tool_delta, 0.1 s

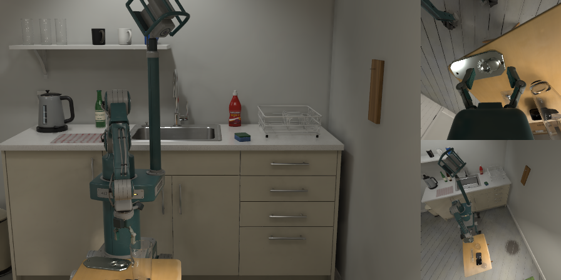R -308 726 1659, -2 99 12, 90 7 -44, 56. Base. Camera 810, 0 21 98, 100 0 0

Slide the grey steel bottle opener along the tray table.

R486507515504492487500
